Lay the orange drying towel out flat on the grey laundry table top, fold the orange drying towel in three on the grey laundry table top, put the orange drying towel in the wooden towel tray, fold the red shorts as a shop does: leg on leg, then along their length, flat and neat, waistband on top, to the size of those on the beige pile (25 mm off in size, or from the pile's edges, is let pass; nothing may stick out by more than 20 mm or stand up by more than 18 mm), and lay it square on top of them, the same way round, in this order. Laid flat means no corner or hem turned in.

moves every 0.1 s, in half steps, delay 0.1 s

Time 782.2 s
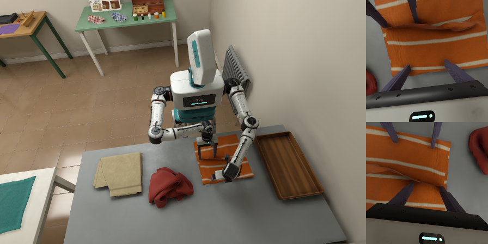C555 R529785373504595469401500487089e453712376 L549786339497598519599500515115e586717393

L500504487
hold
hold
hold
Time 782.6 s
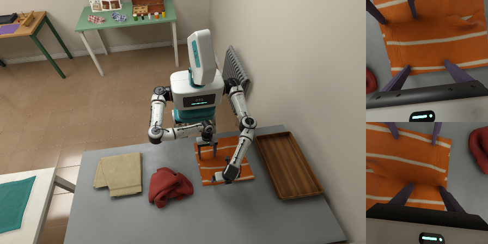C555 R529785373504595469401500487089e453712376 L549786337498598518599500513115e584717392

R499498497500498500497 L503500499500500500497
R498486499504488501500 L504486501
R495470503508478502492 L505468504500500500494
R492464504508474502500 L505456506
R494466505508472502495e489490503 L506458508500500500497e516472503
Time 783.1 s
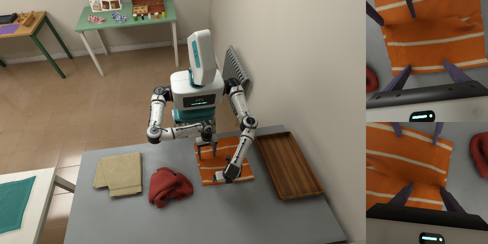C555 R528781374507596473403500476081e449710376 L550782337498598518599500513109e586714392

R492478506508468502500e474492502 L513472519
R489490509505464504497 L522488530498500499496
R488496511503464505500 L524496537
R490494512503464505497 L527494536500500500495
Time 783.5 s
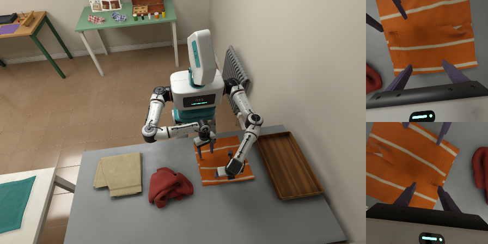C555 R526777375510597479411500455073e445709377 L553777341498599517599500513102e593712394

R488496511503462503500 L527494536
R488496511503462503496 L525494535500500500496
R488496511503464505500 L525496535e544490520
R488496511503464505497 L527496536500498500495e543490522
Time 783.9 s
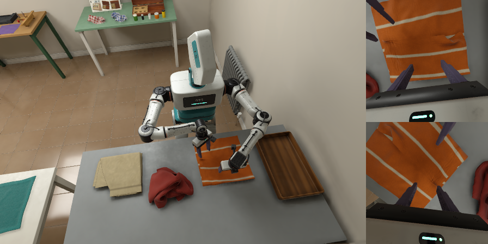C555 R524776377513598484427499432066e441709377 L559776349498599516599500513093e605712398

R486496510503464505500 L527496536
R488494511503462505497 L525494535500500500496
R488494511503462505500 L525494535
R488496511503464505496 L527496536500500500495
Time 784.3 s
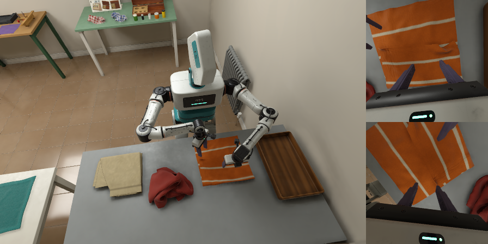C555 R521775380513599490449498414060e438709378 L564775357498599515599500513084e615710404

R488496513503464503500e491492503 L527496536
R490496512503462503497e493496502 L525494535500500500496
R488494511503462505500e497496501 L525494535
R488496511503464505497 L527496534500500500495
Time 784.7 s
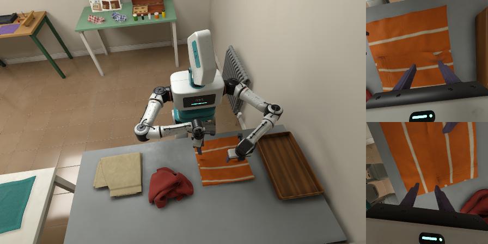C555 R518773383512599496479499402053e436708378 L571773365498599514599500513075e625710411

R488496511503464505500 L527496536
R488496511503462505500 L525494535500500500496
R492498512501462503500 L516500535
R496502513499464502495 L509504537500498500496
